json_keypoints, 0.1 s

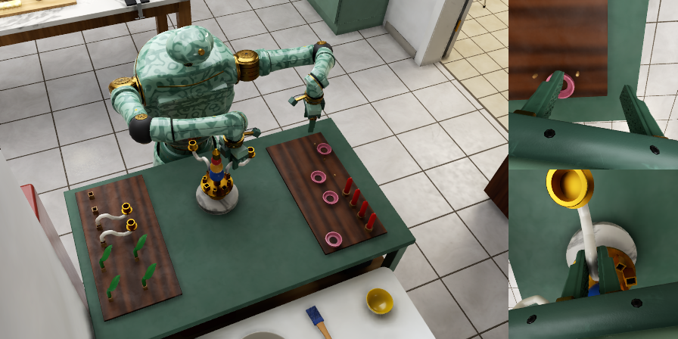R 506 41 143, -1 1 -100, 96 27 -1, 12. L 394 398 124, 0 0 -100, -96 27 0, 70. Base. Camera 1548 -370 1509, -57 27 -78, 38 92 4
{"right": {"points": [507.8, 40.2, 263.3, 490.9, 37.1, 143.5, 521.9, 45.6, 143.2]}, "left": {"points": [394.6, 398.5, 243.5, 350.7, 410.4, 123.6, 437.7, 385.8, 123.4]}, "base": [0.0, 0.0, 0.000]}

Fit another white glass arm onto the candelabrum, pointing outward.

{"right": {"points": [508.4, 39.3, 262.7, 483.7, 35.1, 142.9, 530.2, 47.9, 142.6]}, "left": {"points": [394.8, 398.8, 243.3, 350.9, 410.6, 123.4, 437.9, 386.0, 123.2]}, "base": [0.2, -0.2, 0.000]}
